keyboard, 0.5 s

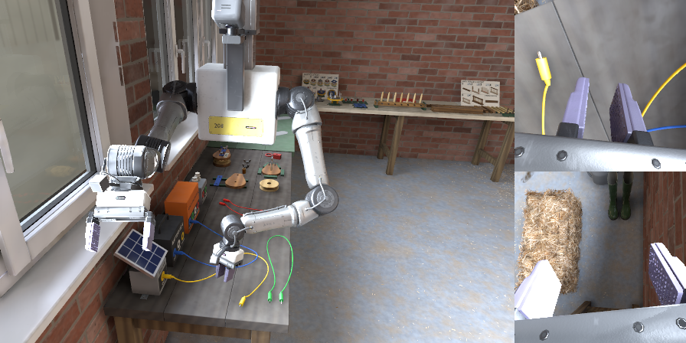R -257 428 573, 5 71 -70, -100 -1 -8, 94. L -88 834 956, -15 97 -21, -83 0 56, 26. Base. Camera 919, 1 42 91, 100 -3 0

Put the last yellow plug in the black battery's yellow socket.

L> d61 f2 s8 i3 q22 l1
